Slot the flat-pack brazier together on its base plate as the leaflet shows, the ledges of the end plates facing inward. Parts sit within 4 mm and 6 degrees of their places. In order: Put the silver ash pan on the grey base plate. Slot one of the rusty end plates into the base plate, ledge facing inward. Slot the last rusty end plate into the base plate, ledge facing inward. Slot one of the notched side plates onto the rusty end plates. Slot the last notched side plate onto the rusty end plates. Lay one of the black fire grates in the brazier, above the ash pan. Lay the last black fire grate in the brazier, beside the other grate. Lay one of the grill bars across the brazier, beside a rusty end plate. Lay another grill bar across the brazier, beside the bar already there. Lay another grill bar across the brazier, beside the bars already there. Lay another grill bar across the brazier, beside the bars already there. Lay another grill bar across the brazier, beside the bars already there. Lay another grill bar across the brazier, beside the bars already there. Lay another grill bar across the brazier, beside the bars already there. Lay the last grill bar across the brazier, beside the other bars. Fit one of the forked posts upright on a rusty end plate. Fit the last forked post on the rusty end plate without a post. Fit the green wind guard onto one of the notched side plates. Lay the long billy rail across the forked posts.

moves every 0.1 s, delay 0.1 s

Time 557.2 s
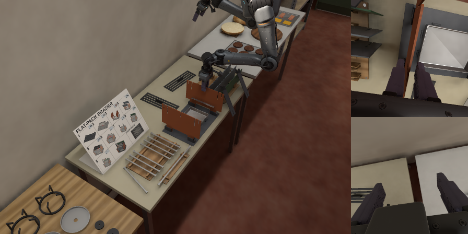C544 R542761793467592522555500583094e634738737 L547801632497600495444494418020e632736608

L503487508494532501500
L502495510493535500500
L503501511492536499500
L502504511491535499500
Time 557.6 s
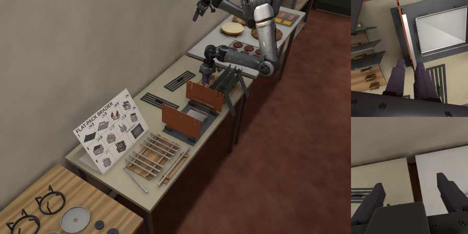C544 R542762793467592522555500583094e634738737 L548794635492599488413487452020e625732590

L502506511491535499500
L502507510491535498500
L502510509490534497500
L501511507490533496500
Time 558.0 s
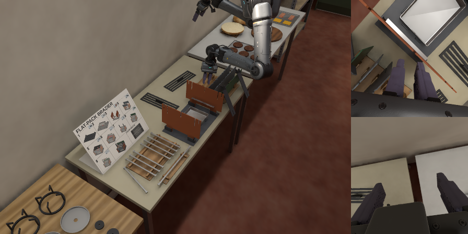C544 R542761793467592522555500583094e634738737 L549797640485597480401486507020e611729580

L500512504490530496500
L501512502491525496500
L500507501495514497500
L500502500499504499500
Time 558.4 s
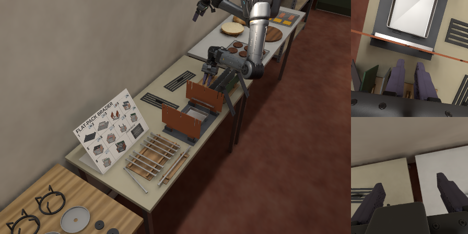C544 R542761793467592522555500583094e634738737 L550802641479594473415496552020e599728577

hold
hold
B500499500
B496493500
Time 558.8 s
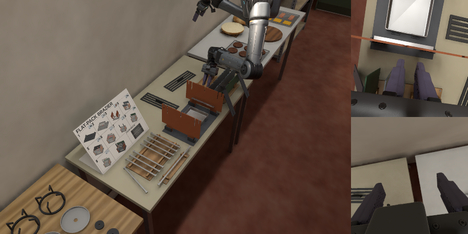C544 R542761793467592522555500583094e634738737 L550802641479594473417497555020e599728577

B490482500
B483470500
B477460500
B473454501
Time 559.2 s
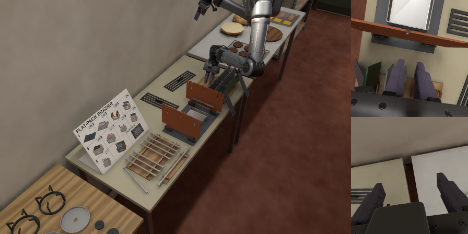C544 R547762800467592522555500583094e639738744 L554802648479594473416497555020e604728584

B471450501
B471451500
B474455500
B479462500
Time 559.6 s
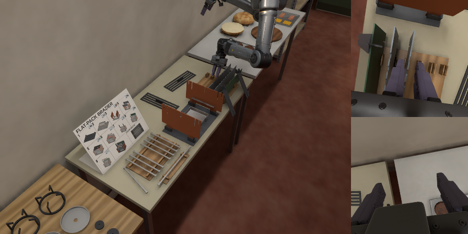C544 R561761821467592522555500583094e652738765 L568802669479594473416497555020e618728605

B484472500
B491484500
hold
hold
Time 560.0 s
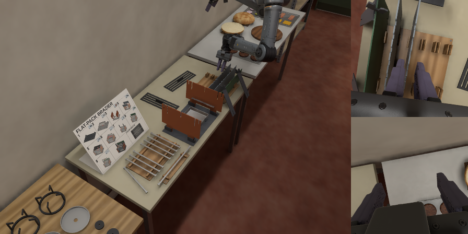C544 R569761834467592522555500583094e661738777 L577803682479594473416497555020e626728618

hold
hold
hold
hold
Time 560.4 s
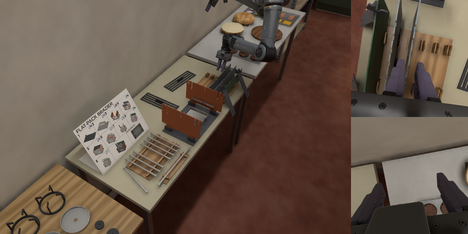C544 R569761833467592522555500583094e660738777 L576802682479594473416497555020e626728618

L500512501
L500525503
L500530503
L499531502
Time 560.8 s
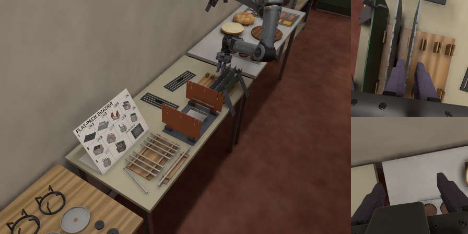C544 R569761833467592522555500583094e661738777 L576808682479594473416497555020e625728619

L499532500
L499531501
L499528501
L500522501
